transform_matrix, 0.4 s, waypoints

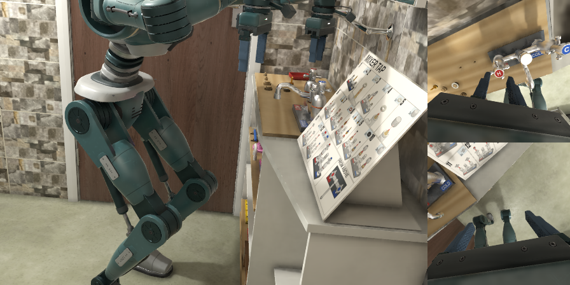R 397 -125 969, 0 0 -100, 0 -100 0, 110. L 483 234 935, 1 0 -100, -22 -97 0, 36. Base. Camera 751 -1168 1204, -36 85 -38, 91 41 7
right matrix: 1.000 -0.001 0.000 0.397 -0.001 -1.000 0.000 -0.125 0.000 0.000 -1.000 0.969; gripper: 0.110
left matrix: 0.974 -0.224 0.005 0.483 -0.224 -0.975 -0.002 0.234 0.005 0.001 -1.000 0.935; gripper: 0.036
base: 0.000 0.000 0.000

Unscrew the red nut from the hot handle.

left matrix: 0.975 -0.223 0.005 0.482 -0.223 -0.975 -0.002 0.234 0.005 0.001 -1.000 0.899
